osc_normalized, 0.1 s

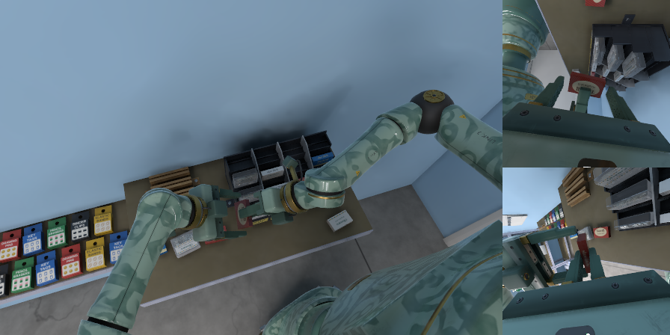R 403 127 170, 38 60 -70, -16 -71 -69, 13. L 412 149 173, -16 -69 -70, 91 -38 17, 80. Base. Camera 183 276 869, 40 -28 -87, -53 -85 3

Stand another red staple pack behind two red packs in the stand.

[0.017, -0.049, 0.004, -0.071, -0.032, 0.073, 0.81, 0.006, 0.022, 0.005, 0.004, -0.058, -0.067, 0.08, 0.000, 0.000, 0.000]
